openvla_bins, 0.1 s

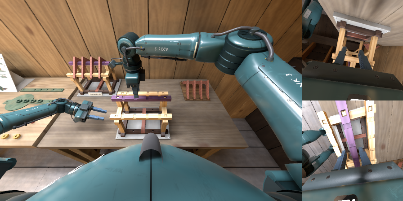R -69 -40 479, 0 67 74, 0 -74 67, 38. L -276 84 579, 91 27 30, 0 -74 67, 38. Base. Head 0 48. Camera 619, 0 -67 -74

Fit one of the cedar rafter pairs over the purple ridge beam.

128 123 122 128 128 128 73 128 128 128 128 128 128 88 128 128 128 128 128
